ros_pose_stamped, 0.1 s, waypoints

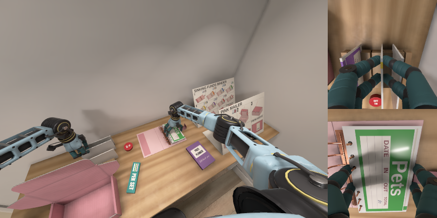R 566 -251 820, -2 5 -100, 9 -99 -5, 100, tips 19 -58 132, 19 59 132, -19 58 132, -19 -58 132. L 538 293 910, 0 0 -100, 99 17 0, 0, tips 18 6 131, 19 -8 130, -19 -8 131, -19 7 130. Base. Camera 133 -27 1484, 69 -24 -68, -33 -94 0
right_pose: {position: {x: 0.5655, y: -0.2506, z: 0.8201}, orientation: {x: -0.999, y: -0.047, z: 0.007, w: 0.025}}
right_gripper: {position: 0.1000}
right_thumb: {thumb_x: 0.0185, thumb_y: -0.0576, thumb_z: 0.1316}
right_index: {index_x: 0.0186, index_y: 0.0585, index_z: 0.1317}
right_middle: {middle_x: -0.0186, middle_y: 0.0584, middle_z: 0.1322}
right_ring: {ring_x: -0.0186, ring_y: -0.0579, ring_z: 0.1319}
left_pose: {position: {x: 0.5383, y: 0.2928, z: 0.9096}, orientation: {x: -0.645, y: -0.765, z: 0.000, w: 0.001}}
left_gripper: {position: 0.0000}
left_thumb: {thumb_x: 0.0184, thumb_y: 0.0058, thumb_z: 0.1310}
left_index: {index_x: 0.0186, index_y: -0.0083, index_z: 0.1304}
left_middle: {middle_x: -0.0186, middle_y: -0.0076, middle_z: 0.1310}
left_ring: {ring_x: -0.0186, ring_y: 0.0067, ring_z: 0.1304}
base: {forward: 0.0000, left: 0.0000, turn_left: 0.000}

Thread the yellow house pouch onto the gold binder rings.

right_pose: {position: {x: 0.5653, y: -0.2503, z: 0.8205}, orientation: {x: -0.999, y: -0.046, z: 0.006, w: 0.020}}
right_gripper: {position: 0.0872}
right_thumb: {thumb_x: 0.0185, thumb_y: -0.0582, thumb_z: 0.1316}
right_index: {index_x: 0.0186, index_y: 0.0591, index_z: 0.1317}
right_middle: {middle_x: -0.0186, middle_y: 0.0589, middle_z: 0.1322}
right_ring: {ring_x: -0.0186, ring_y: -0.0590, ring_z: 0.1314}
left_pose: {position: {x: 0.5383, y: 0.2928, z: 0.9296}, orientation: {x: -0.647, y: -0.762, z: -0.005, w: 0.003}}
left_thumb: {thumb_x: 0.0183, thumb_y: -0.0066, thumb_z: 0.1250}
left_index: {index_x: 0.0186, index_y: 0.0081, index_z: 0.1217}
left_middle: {middle_x: -0.0186, middle_y: 0.0117, middle_z: 0.1205}
left_ring: {ring_x: -0.0186, ring_y: -0.0105, ring_z: 0.1211}
base: {forward: 0.0001, left: 0.0002, turn_left: 0.000}
